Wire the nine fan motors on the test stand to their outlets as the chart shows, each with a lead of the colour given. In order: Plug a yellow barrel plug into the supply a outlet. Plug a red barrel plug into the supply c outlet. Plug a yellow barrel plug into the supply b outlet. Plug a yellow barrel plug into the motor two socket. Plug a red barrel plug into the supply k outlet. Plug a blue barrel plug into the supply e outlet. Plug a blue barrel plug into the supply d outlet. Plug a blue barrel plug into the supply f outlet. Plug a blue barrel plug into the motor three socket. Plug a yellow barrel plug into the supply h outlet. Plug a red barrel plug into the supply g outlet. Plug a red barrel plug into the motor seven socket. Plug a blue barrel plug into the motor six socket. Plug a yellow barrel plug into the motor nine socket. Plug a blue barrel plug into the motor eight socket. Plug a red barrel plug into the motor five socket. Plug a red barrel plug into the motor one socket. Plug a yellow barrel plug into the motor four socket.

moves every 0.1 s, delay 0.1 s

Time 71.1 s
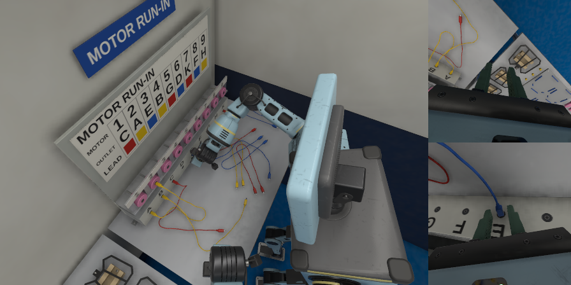C556 R476762409468582547454530417030e541675426 L502694267490599500497500400030e514657191

R540477491499509500500
R556480494497518501500
R566485504496527503500
R569490517496535504500
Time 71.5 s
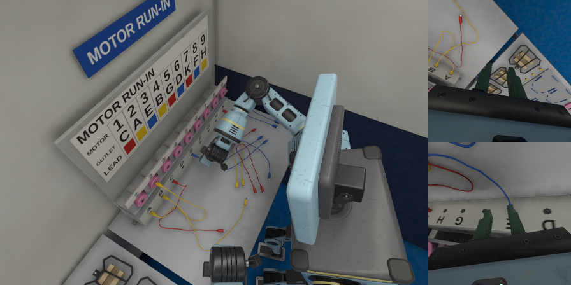C556 R492753405473583550442528423030e547669430 L502694266490599500497500400030e514657191

R566496530496540505500e541498525
R562503540496542506500
R558508545497542507500
R556512546498542507500
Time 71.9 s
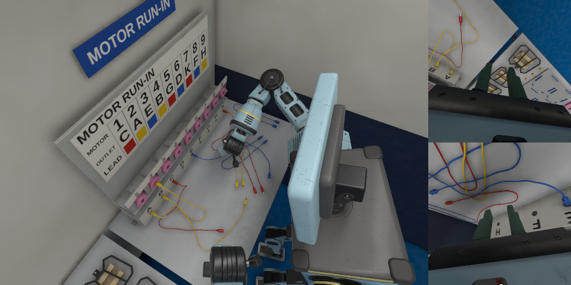C556 R519750416495585553408517464030e565669441 L502694266489599500497500400030e515656191

R556514544499540507500
R558517540500538507500
R559520534502536506500
R559523530503535505500
